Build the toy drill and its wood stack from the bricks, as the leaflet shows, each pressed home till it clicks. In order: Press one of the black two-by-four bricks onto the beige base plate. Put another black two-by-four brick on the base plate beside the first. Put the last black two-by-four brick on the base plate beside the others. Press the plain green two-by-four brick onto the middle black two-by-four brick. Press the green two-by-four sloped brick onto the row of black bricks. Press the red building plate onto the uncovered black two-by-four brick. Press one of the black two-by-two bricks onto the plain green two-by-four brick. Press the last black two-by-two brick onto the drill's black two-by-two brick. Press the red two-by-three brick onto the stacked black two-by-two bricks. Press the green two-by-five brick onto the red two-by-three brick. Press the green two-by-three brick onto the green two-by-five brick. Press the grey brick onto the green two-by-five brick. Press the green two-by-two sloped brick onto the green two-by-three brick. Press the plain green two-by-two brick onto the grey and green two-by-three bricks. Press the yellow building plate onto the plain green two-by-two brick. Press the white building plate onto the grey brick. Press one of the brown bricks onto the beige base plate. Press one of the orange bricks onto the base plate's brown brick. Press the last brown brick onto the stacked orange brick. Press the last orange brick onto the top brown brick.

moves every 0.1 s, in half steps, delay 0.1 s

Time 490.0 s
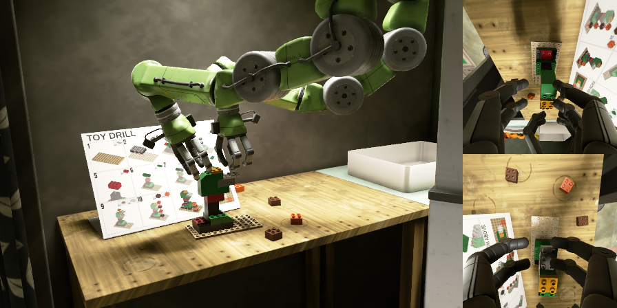C511 R501564538509600505547500412030t518477631i518523631m482523631r482477631e571516524 L477560514538591517460499592042t518530647i518471647m482469646r482534647e518502461

R538528595503442500500 L553550447492468509500
R537530596503438500500 L559562478489456512500m500501500r500498500
R535530598503436500500 L564566503489446512500e581538457
R534530596503434500500 L564560513489440512500
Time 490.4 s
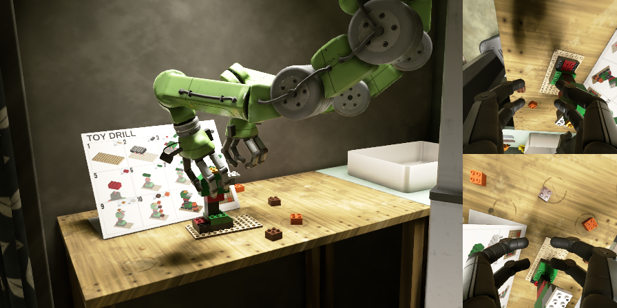C511 R508569555507599508574500433030t518477631i518523631m482523631r482477631e577518529 L485568503529594520444500583049t518532647i518468647m482467647r482533647e535511449

R531532596503434500500 L560552508489436509500
R525532595503436500500 L556542499491434508500
R517534597503438500500 L554534490491434505500
R504534597503440503500 L551526484491436502500
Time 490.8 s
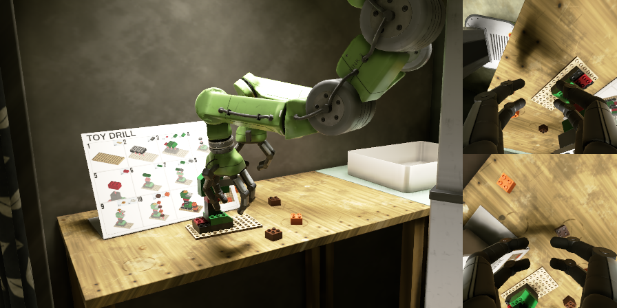C511 R515577579502599511598500481030t518477631i518523631m482523631r482477631e581520534 L499581504510597520411500545049t518532647i518468647m482468647r482532647e549516439

R490534596503440503500 L550522485491434502500
R474532588503446503500 L551518487490434500500
R461528575504454502500 L555514492492434499500
R455524559504462502500 L556510496493438498500
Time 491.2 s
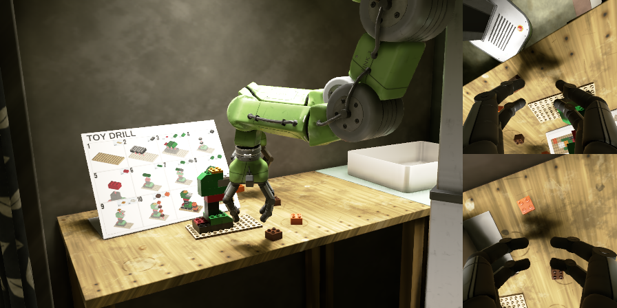C511 R513584599496599511597501524030t518477631i518523631m482523631r482477631e576517544 L509586501499599515400499498049t518532647i518468647m482468647r482532647e556517430

R459522541501472502500 L554506500495444497500
R469522525501484502500 L548506502495450497500
R483518511501492502500 L541510503495460497500
R493510501501496502500 L531512503497470497500
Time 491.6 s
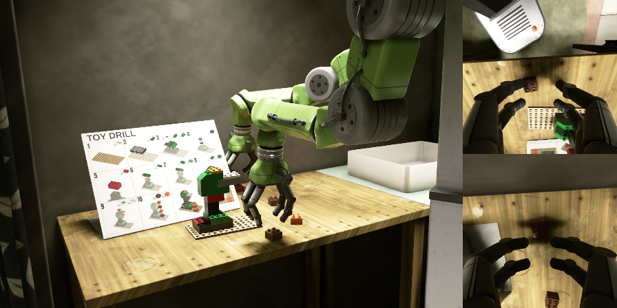C511 R505590609494599510590501544030t518477631i518523631m482523631r482477631e567510554 L520588501495599509409499458049t518532647i518468647m482468647r482532647e554518425

R497502500 L520512502499482498500
R500500497 L511510501499492498500
L504506499
L502502499502500499500
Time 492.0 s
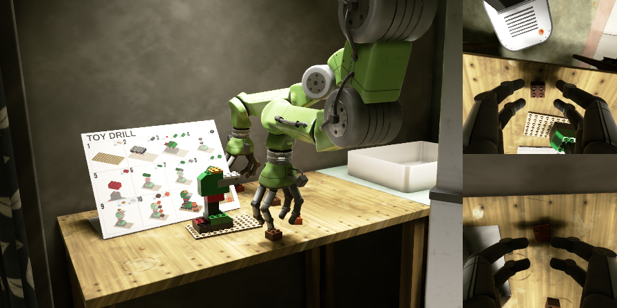C511 R504591610493599510589501546030t518477631i518523631m482523631r482477631e565510555 L525591502495600506417499444049t518532647i518468647m482468647r482532647e552519425

hold
hold
R502498499
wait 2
R500498497 L500500500
hold
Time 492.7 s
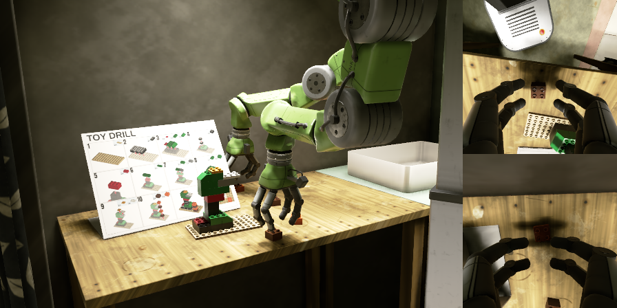C511 R504592610493599511589502546030t518477631i518523631m482523631r482477631e566510555 L525591502495600507417500444049t518532647i518468647m482468647r482532647e553519425

hold
L500498497
hold
Rt500499501i500501501m500501501r500499501
Rt500491509i500510509m500510509r500491509
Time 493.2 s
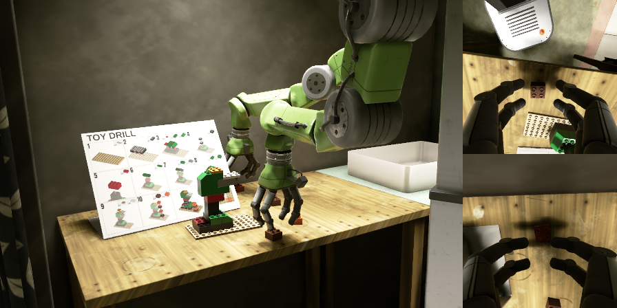C511 R504592609493599511589502546030t518477631i518523631m482523631r482477631e565510555 L525591502495600507417500444049t518532647i518468647m482468647r482532647e553519425

Rt500476515i500527516m500527516r500473516
Rt500461515i500541515m500541515r500459515
Rt500461507i500536507m500536507r500464507
Ri500521501r500479501
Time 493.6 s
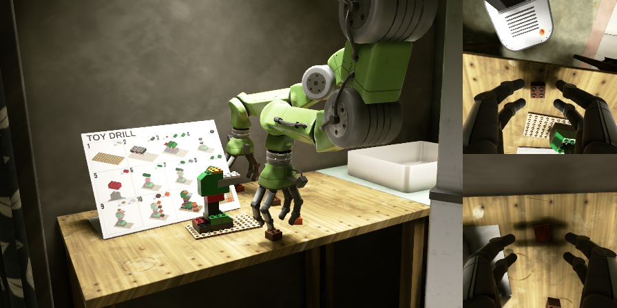C511 R504592609493599511589502546096t519445648i518557648m482557648r482443648e565510555 L525591502495600507417500444049t518532647i518468647m482468647r482532647e553519425

Rt500488498i500512498m500512498r500488498
hold
hold
Ri500501500
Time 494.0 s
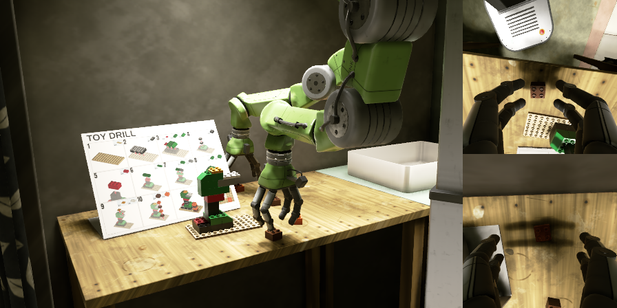C511 R504592609493599511589502546126t519427647i518573647m482573647r482427647e565510555 L525591502495600507417500444049t518532647i518468647m482468647r482532647e553519425

L502502499
L503508500
L504516502
L506526501
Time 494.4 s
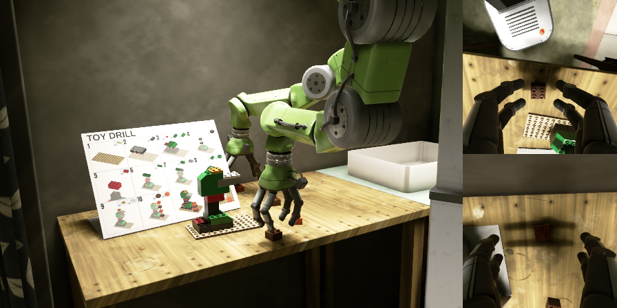C511 R504592609493599511589502546126t519426646i518574647m482574646r482426646e565510555 L525592502495600507417500444049t518532647i518468647m482468647r482532647e553519425

L504530499
L503526500
L503522500
L502514499
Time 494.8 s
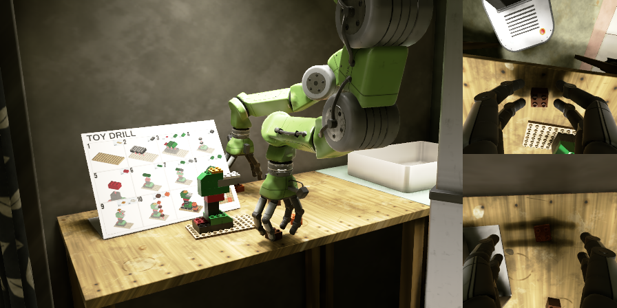C511 R504592609493599511589502546126t519426646i518574647m482574646r482426646e565510555 L525598502495600506417500444049t518532647i518468647m482468647r482532647e552521426

L502506499
hold
L502500499
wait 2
Lt500495500i500505500m500504500r500495500
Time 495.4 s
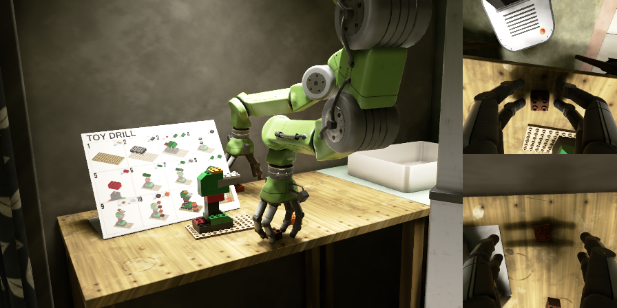C511 R504592609493599511589502546126t519426646i518574647m482574646r482426646e565510555 L525600502495600507417500444049t518532647i518468647m482468647r482532647e552521426

Lt500490500i500511500m500510500r500490500
Lt500488500i500513500m500512500r500488500
Lt500495499i500507498m500507499r500493498
Lt500499500i500502500m500501500r500499500
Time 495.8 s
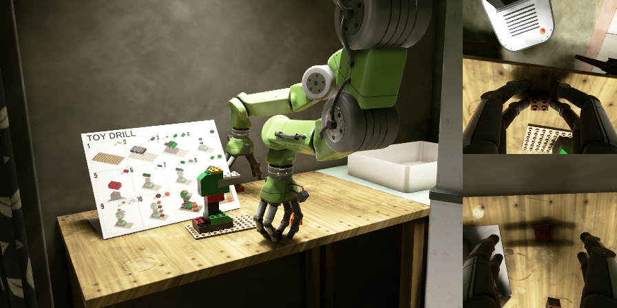C511 R504592609493599511589502546126t519426646i518574647m482574646r482426646e565510555 L525600502495600507417500444031t518524647i518476647m482476647r482524647e552521426

Lt500497499i500504499m500504499r500496499
Lt500487496i500517494m500518494r500482494
Lt500479492i500529487m500530487r500470487
Lt500481491i500527486m500532485r500468485
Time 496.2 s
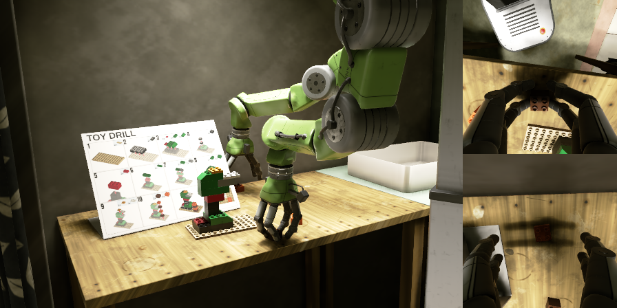C511 R504592609493599511589502546126t519426646i518574647m482574646r482426646e565510555 L525600502495600507417500444017t518517645i518484645m482478646r482522646e552521426

Lt500509504i500487506m500502501r500498501
L502496499i500484507m500502501
L502486499
L500472500500498500500m500505500r500496500
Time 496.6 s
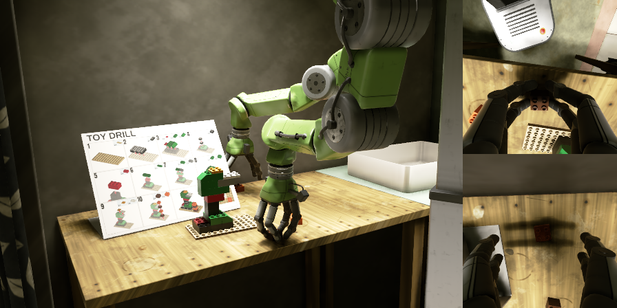C511 R504592609493599511589502546126t519426646i518574647m482574646r482426646e565510555 L525599502495600507417500444015t518517646i518485646m482478647r482522647e552521426

L498456504500492500500m500505499r500495499
L496450508500484500500m500506498r500494498
L493460516500472500500m500506498r500493498e494492521
L489476527500460500500m500507498e490498532
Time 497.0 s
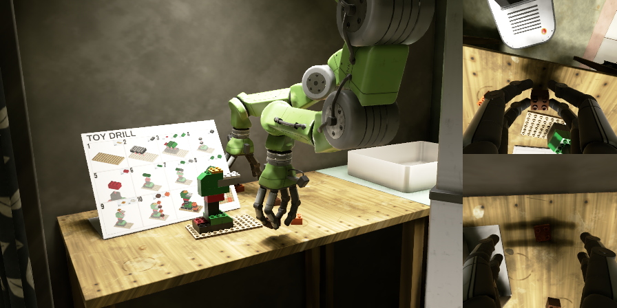C511 R504592609493599511589502546126t519426646i518574647m482574646r482426646e565510555 L525590504495600507422500437021t518519646i518481646m482478648r482522648e552520426

L485490535500448500500r500493498e486506543
L483496539500440500500m500508498r500492498e483508549
R500498500 L481498541500436500500
L481498541500434500500m500509497r500491497
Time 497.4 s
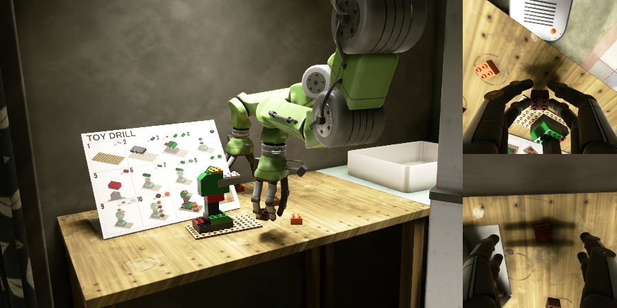C511 R504592609493599511589502546126t519426646i518574647m482574646r482426646e565509555 L521588512493600504453500412021t518519646i518481646m482478648r482522648e549520434

L481498541500434500500
L483498539500436500500m500510497r500490497
L482498538500438500500m500510497
L484500534500444500500r500489497
